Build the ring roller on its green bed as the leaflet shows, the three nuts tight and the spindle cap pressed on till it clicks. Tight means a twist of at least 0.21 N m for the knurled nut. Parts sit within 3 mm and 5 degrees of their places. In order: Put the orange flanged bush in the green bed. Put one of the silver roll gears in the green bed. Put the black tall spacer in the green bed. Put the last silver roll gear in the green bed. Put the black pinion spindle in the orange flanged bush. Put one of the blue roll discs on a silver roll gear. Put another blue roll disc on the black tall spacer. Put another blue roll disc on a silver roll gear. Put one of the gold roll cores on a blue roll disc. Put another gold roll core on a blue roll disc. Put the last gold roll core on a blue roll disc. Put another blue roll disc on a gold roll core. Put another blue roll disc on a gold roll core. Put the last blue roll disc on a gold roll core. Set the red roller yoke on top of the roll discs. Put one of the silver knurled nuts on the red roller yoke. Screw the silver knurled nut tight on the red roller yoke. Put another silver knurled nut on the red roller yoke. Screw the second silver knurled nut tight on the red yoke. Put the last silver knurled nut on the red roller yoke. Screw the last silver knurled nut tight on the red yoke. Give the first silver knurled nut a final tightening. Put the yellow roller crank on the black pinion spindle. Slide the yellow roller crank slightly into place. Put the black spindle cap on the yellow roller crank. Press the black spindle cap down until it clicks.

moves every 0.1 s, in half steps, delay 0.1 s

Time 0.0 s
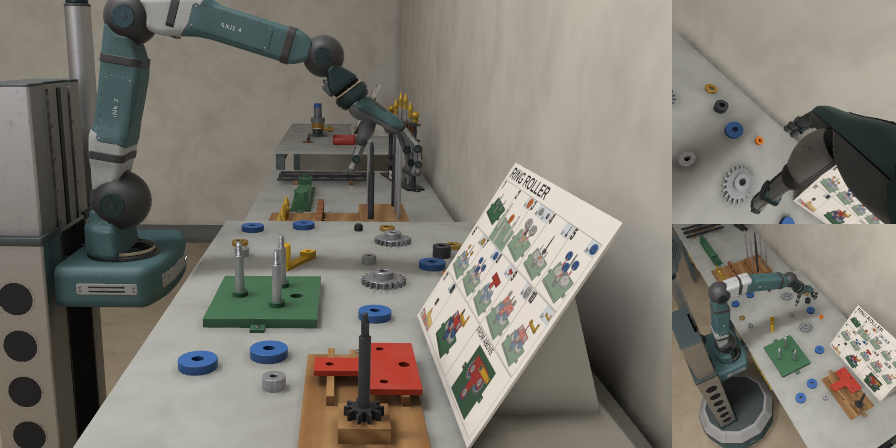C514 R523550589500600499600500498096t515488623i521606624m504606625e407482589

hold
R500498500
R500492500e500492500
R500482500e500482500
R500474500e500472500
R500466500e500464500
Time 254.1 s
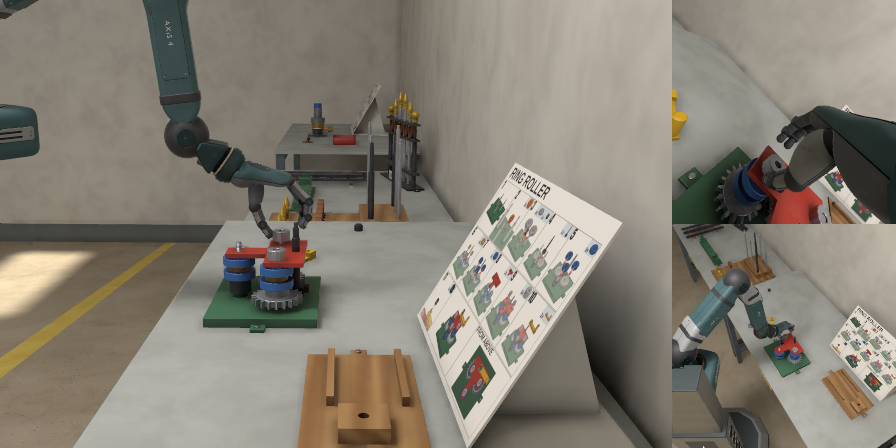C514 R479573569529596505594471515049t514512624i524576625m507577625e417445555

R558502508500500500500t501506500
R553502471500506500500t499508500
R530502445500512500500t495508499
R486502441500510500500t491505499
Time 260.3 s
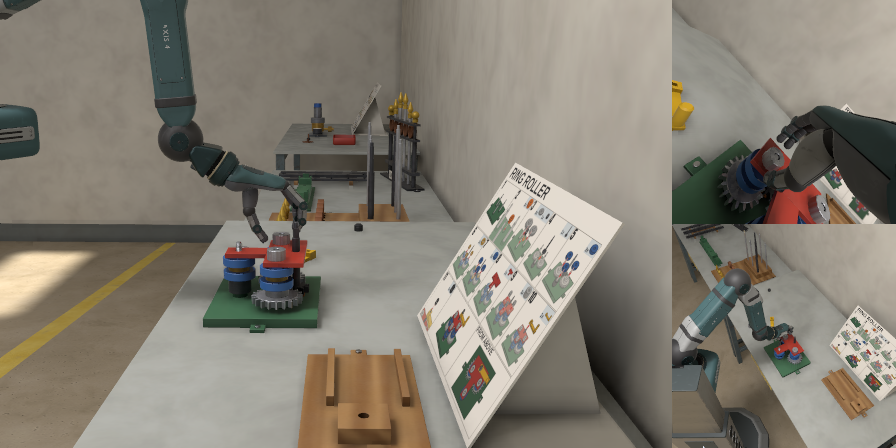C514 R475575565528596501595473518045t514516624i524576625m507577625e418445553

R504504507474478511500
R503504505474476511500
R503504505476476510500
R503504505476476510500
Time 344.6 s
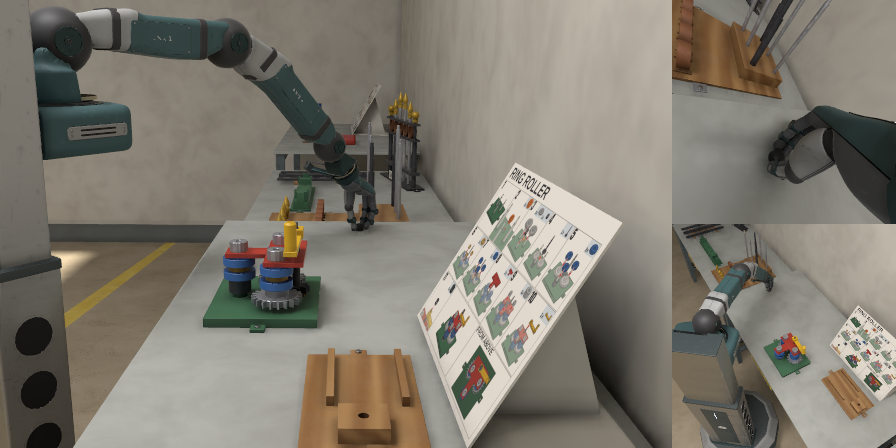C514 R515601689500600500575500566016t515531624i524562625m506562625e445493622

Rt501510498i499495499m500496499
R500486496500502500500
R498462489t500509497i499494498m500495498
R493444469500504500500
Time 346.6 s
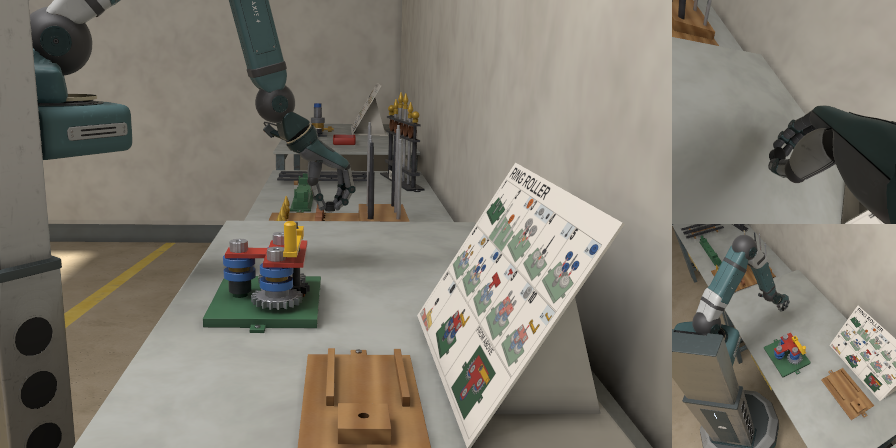C514 R496571607501600501595499530014t515533624i524562625m506562624e442437587

R476472384498524501500
R478472383498526501500
R478472383500528500500
R476472384500528500500
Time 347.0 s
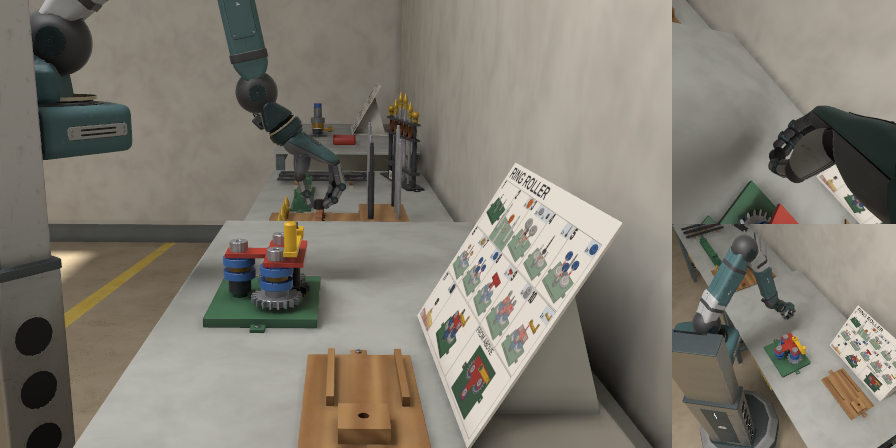C514 R491565584500600500599500513014t515533624i524562625m506562624e437429575

R476472384498528501500
R477474386498528501500
R478478392498528501500
R481488409498524501500
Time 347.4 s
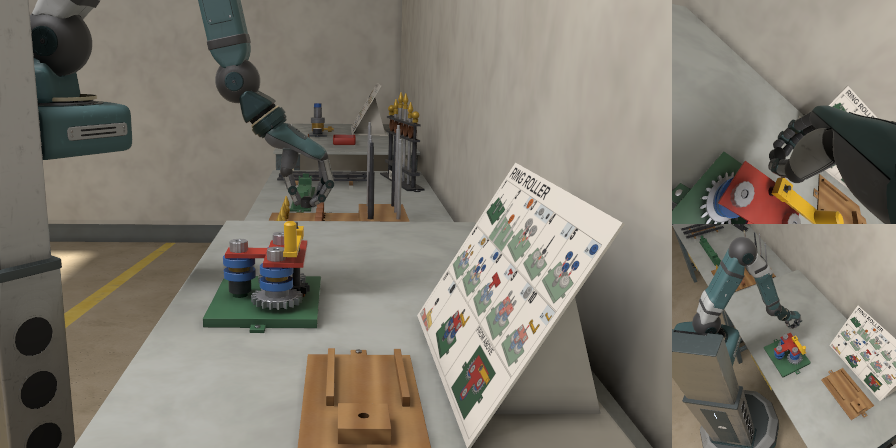C514 R486559562501600500600500493014t515533624i524562625m506562624e431424563

R484496426498520501500
R491502449498514501500
R495502473
hold
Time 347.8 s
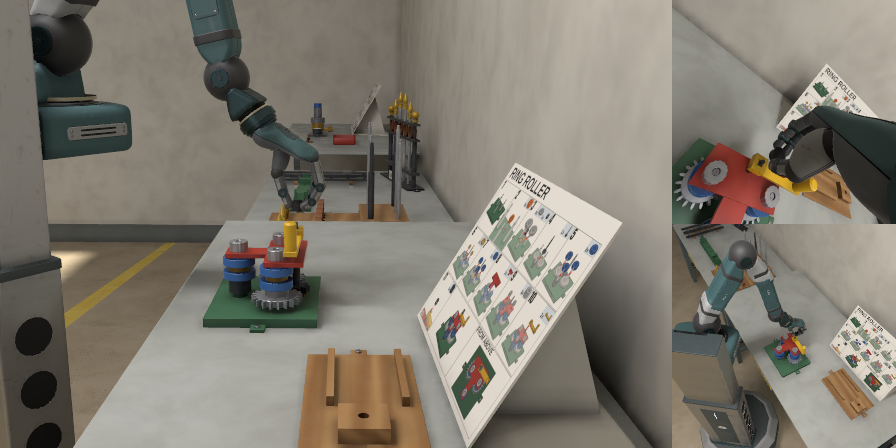C514 R484559550500600500598500481014t515533624i524562625m506562624e428422557

hold
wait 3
R502500499
hold
hold
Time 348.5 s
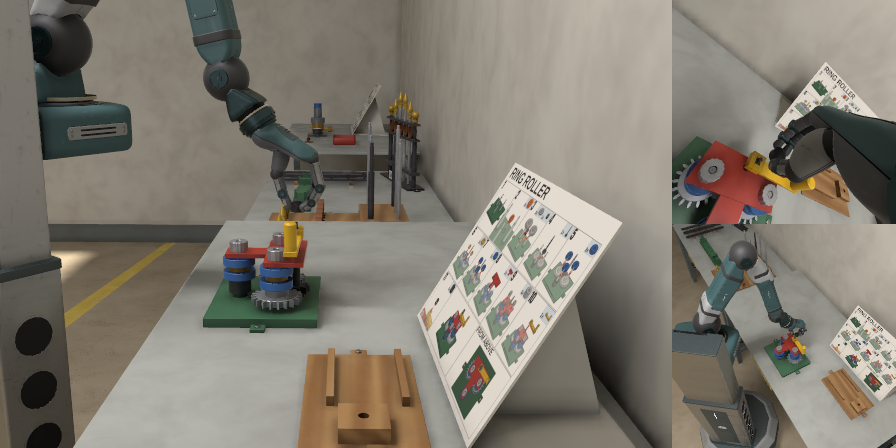C514 R484559549500600500598500481014t515533624i524562625m506562624e428422556

hold
R496504509499496498500
R493510516499494498500
R494512517499494498500
R495508512499496498500
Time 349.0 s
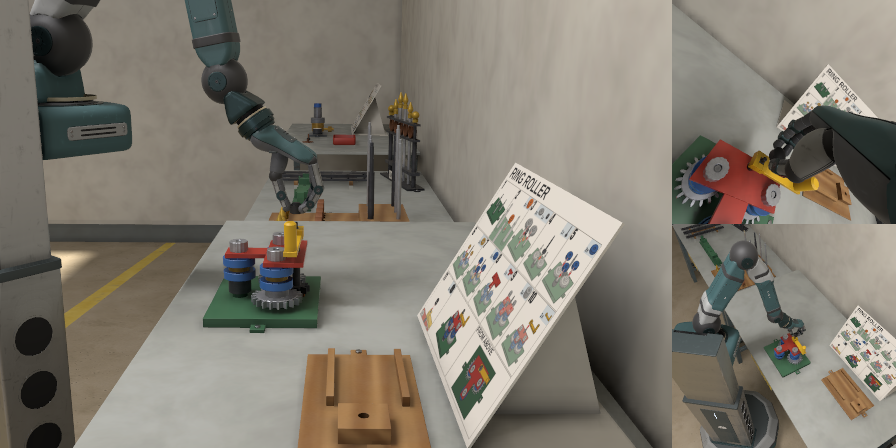C514 R483560551501600499599499483014t515533624i524562625m506562624e429423557

R497510506
R499512503500498500500
R501514502
R501514502
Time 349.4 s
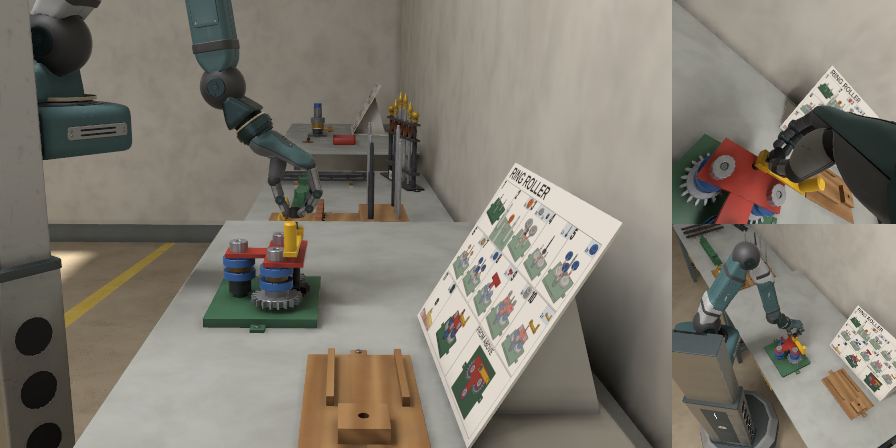C514 R482562552501600499599499485014t515533624i524562625m506562624e431424557

R500512500
R500512500
R500510500
R500510500t502513496
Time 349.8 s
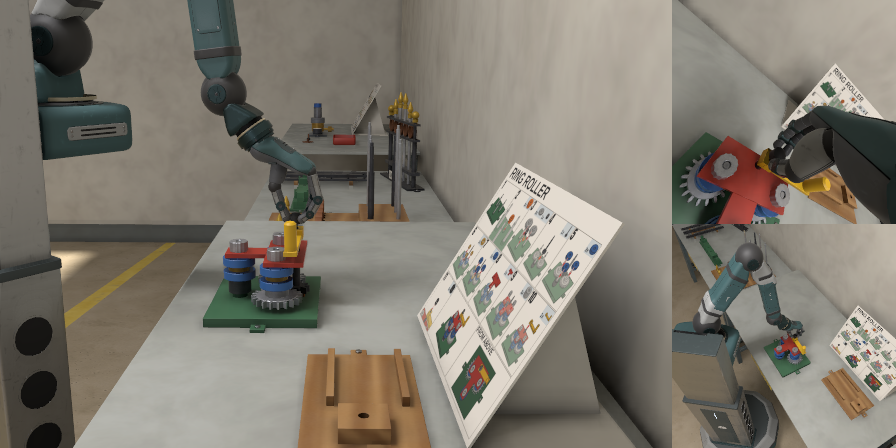C514 R483565552501600499599499485014t515533624i524562625m506562624e434426557

hold
hold
R500500500
hold
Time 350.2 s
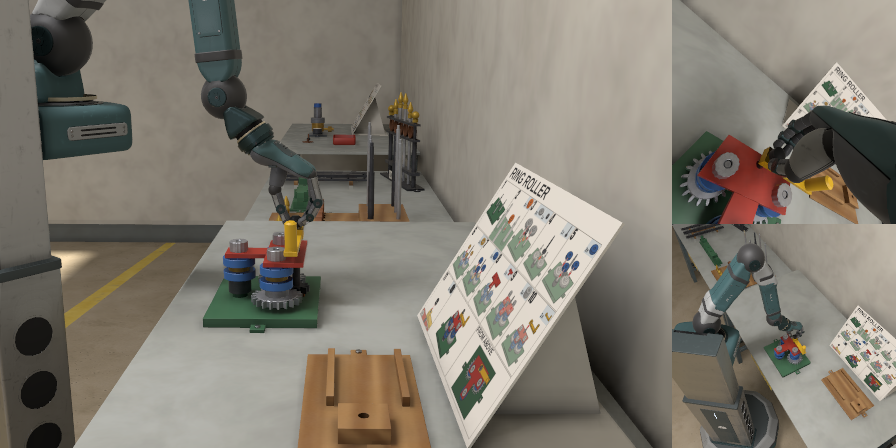C514 R483566552501600499599499485014t516533624i524562625m506562624e435427556

Rt501510497i499494498m500496498
Rt500503499i500498499m500499499
Rt500499500i500501500m500501500
Rt500497500i500503500m500503500
Rt500495500i500505500m500505500
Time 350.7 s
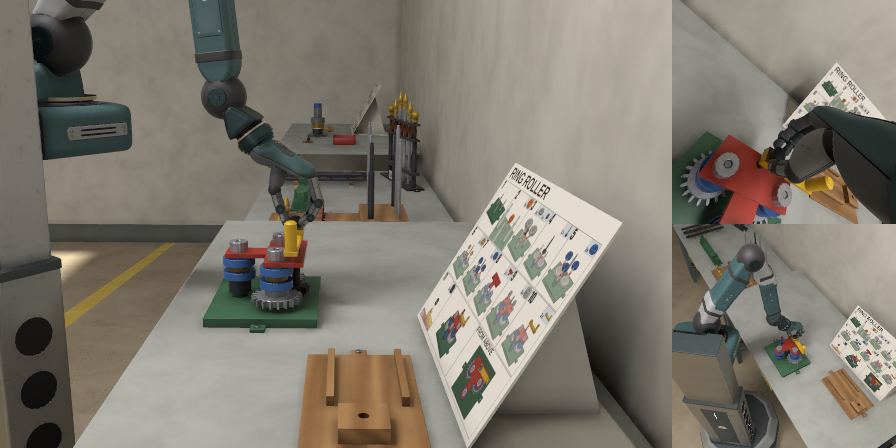C514 R483566552501600499599499485017t516531624i524563625m506563624e435427556

Rt500493500i500506500m500507500
Rm500504501
Rt499497500m500502501
R500498500
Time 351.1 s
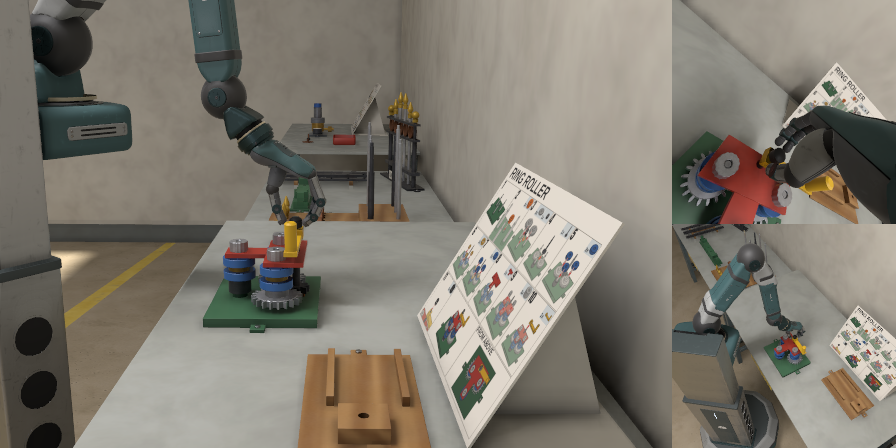C514 R483566552501600499599499485029t516525624i524569625m506569625e435427556

R502486499501502502500
R503474498
R503474498501502502500
R503482498503502501500
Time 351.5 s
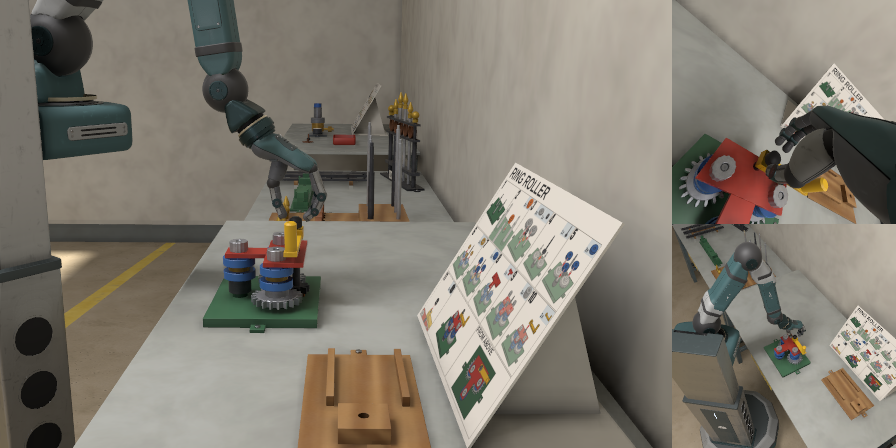C514 R483562552500600499599500484030t515524624i524570625m506569625e431425557

R504490500
hold
R500500500500500500500
hold
Rt500505500i499496500m500495500
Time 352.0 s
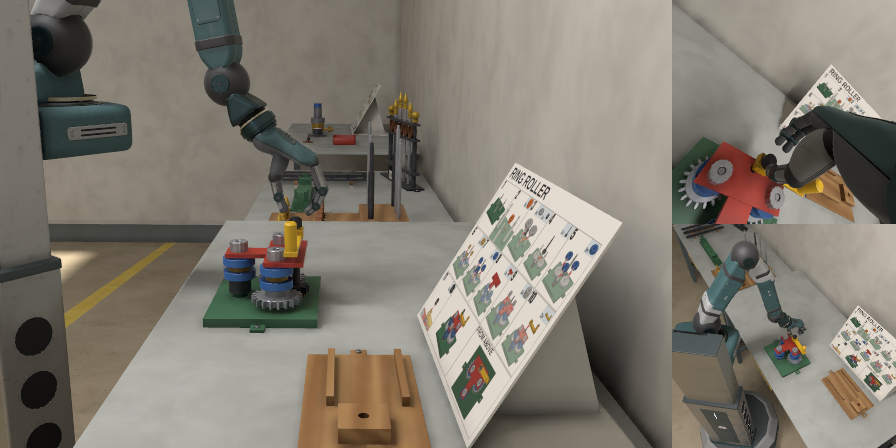C514 R484561552500600500599500483030t515524624i524570625m506569625e430424557

hold
Ri500496500m500495500
Rt500504500i500496500m500495500
Ri500496500m500495500
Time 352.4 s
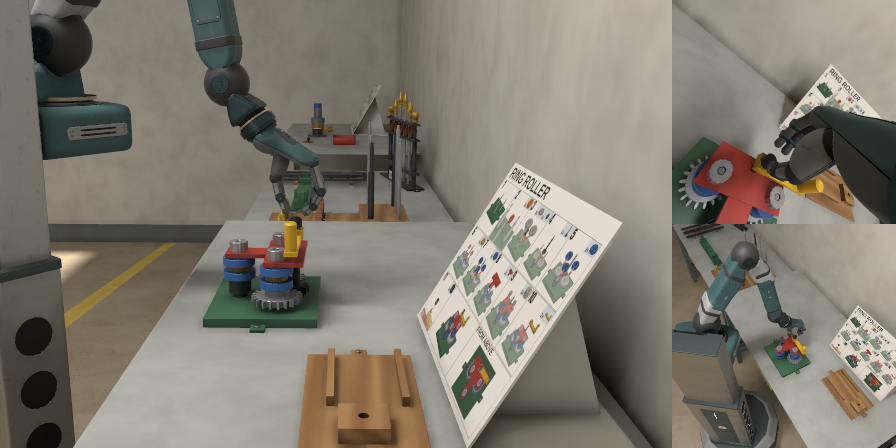C514 R484561552500600500599500483019t515529624i524565625m506563625e430424557

Rt500503500i500496500m500495500
Rt500503500i500496500m500495500
Rt500503500i500496500m500495500
Rt500504500i500496500m500495500
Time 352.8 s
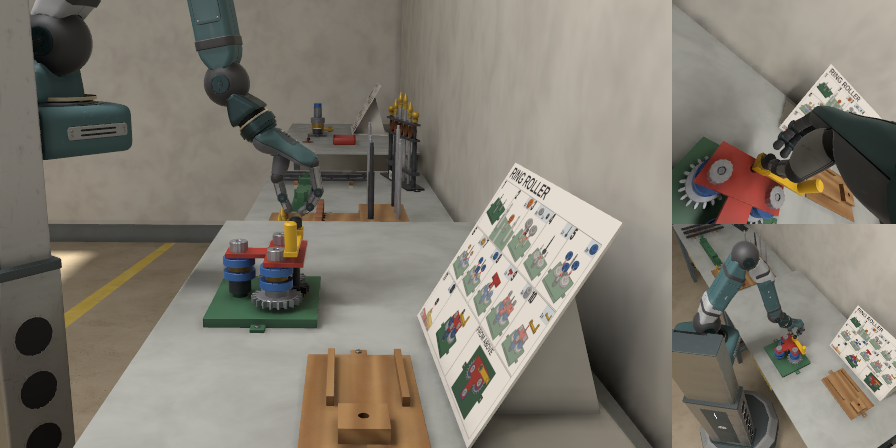C514 R484561552500600500599500483011t515533624i524561625m506558625e430424557

Rt500504500i500496500m500495500
Rt500504500i500496500m500495500
Rt500504500i500495500
Rt500504500i500495500
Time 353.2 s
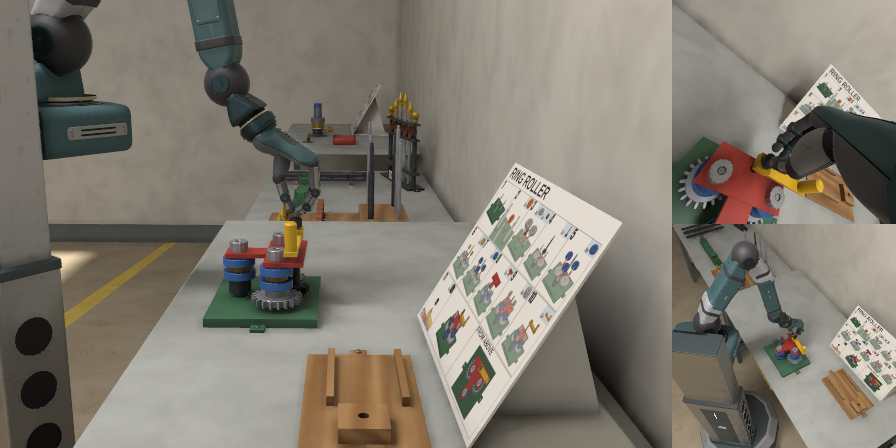C514 R484561552500600500599500483002t516537624i524556625m506552626e430424557

Rt500504500i500495500
Rt500504500
R500506500t500502499m500498499
R500512500t501512495i498494497m499494496
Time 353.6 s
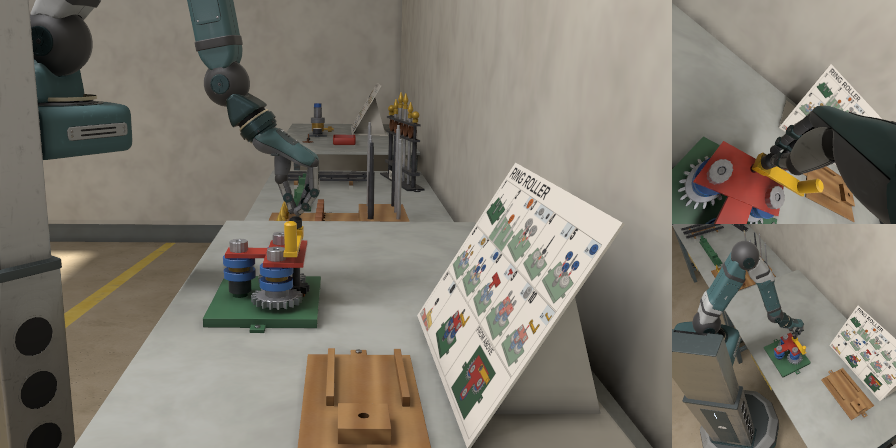C514 R484561552500600500599500483000t516541624i524551626m506551626e430424557

R500514500t502523490i496488495m499489494
R500512500t501516494i498492497m499492496
R500516500t501510496i499495498m499494498
R500522500t500505499i500498499m499497500
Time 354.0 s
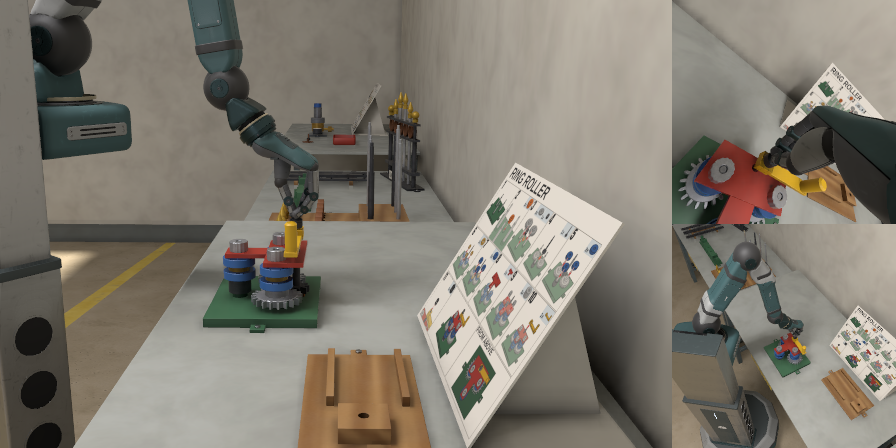C514 R483563552500600500599500483000t516542624i523550625m507548624e432425557

R500526500t500505499
R502528499
R500530500t500506498
R500534500
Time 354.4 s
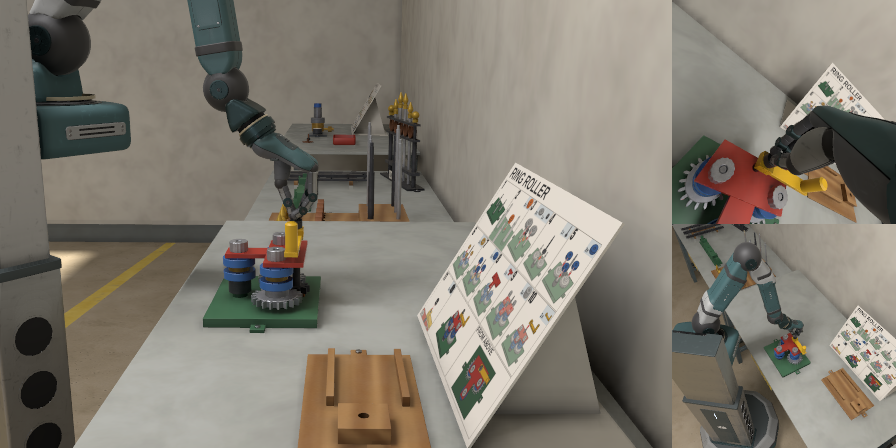C514 R483563552501600500599499483000t516541624i524550625m507546624e433426557

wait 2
R500514500m499500500
R500492500t500498500i501507501m501509502
R498464501t499481501i502521502m501522503
R496436500t500473501i501531501m501532503
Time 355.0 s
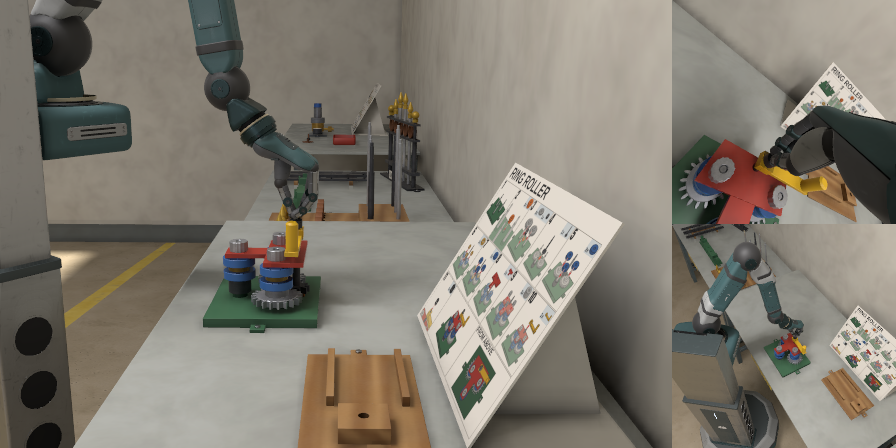C514 R484563552500600500599500483000t516541624i524551625m506548624e432425557

R491424501t499472500i501526500m499529500
R494430501i498516498
R496444500m499508498
R496458500t500497500
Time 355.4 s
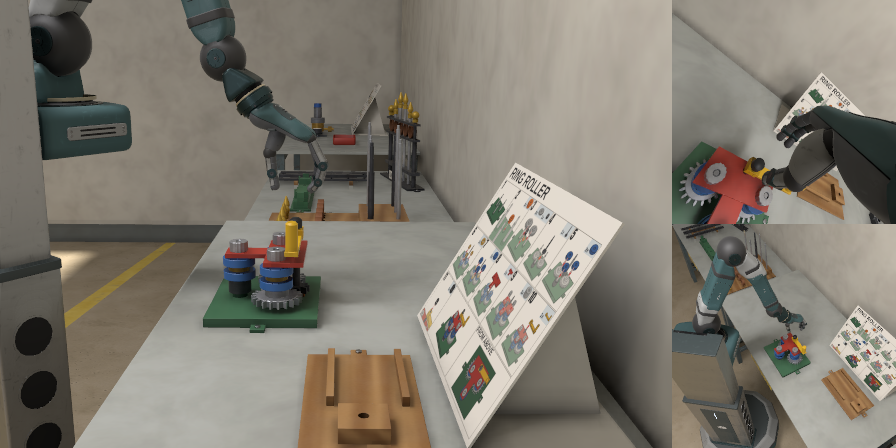C514 R482549552500600500599500483054t515512625i525581626m506581626e418416559

R496476500i500501500
hold
hold
hold
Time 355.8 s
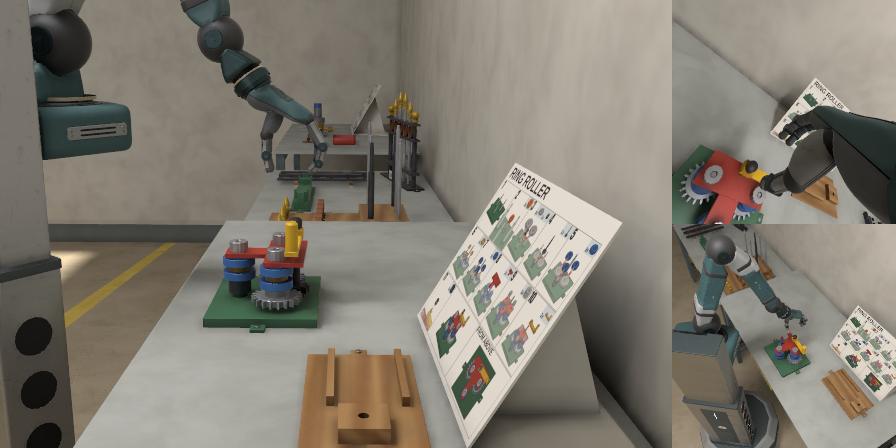C514 R482543552500600500599500483059t515509625i524584625m506584625e411413560

hold
hold
hold
hold
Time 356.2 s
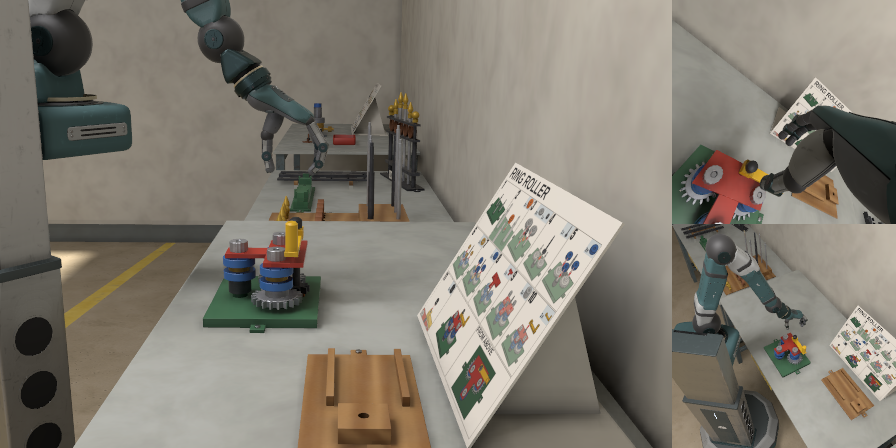C514 R482543552500600500599500483059t515509625i524584625m506584625e411413560

hold
hold
hold
hold
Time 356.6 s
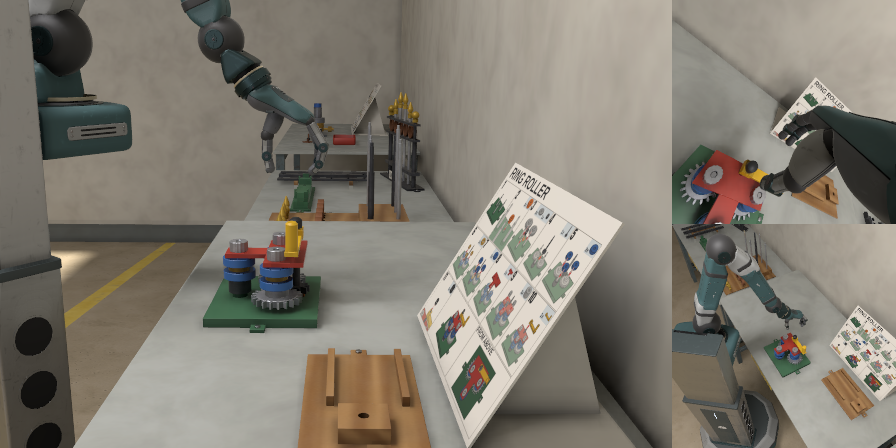C514 R482543552500600500599500483059t515509625i524584625m506584625e411413560

hold
hold
hold
hold
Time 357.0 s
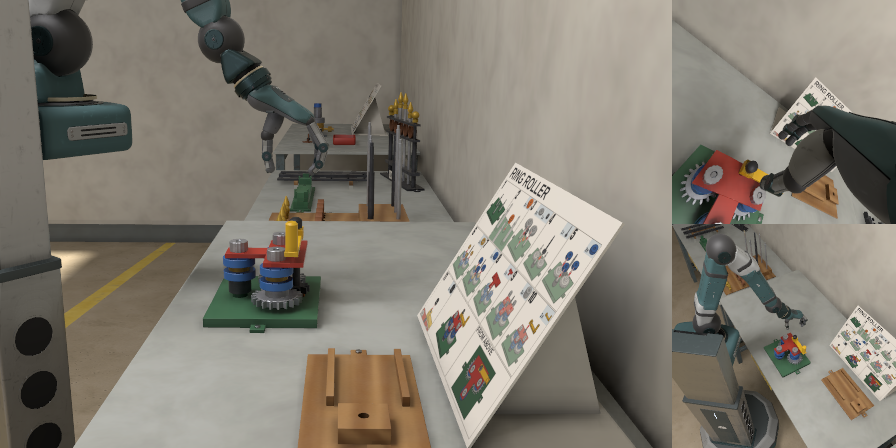C514 R482543552500600500599500483059t515509625i524584625m506584625e411413560

done
